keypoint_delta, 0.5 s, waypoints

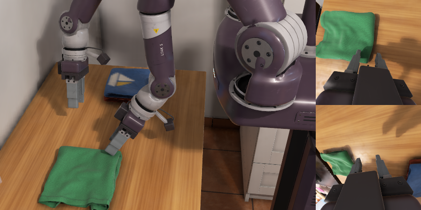R -231 679 955, -4 95 -30, 13 30 94, 42. L -114 719 814, -56 82 -7, 12 16 98, 44. Base. Camera 1555, 0 59 81, 100 0 0

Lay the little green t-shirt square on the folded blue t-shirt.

R500500500 L500514497502500506501503505 B500500500
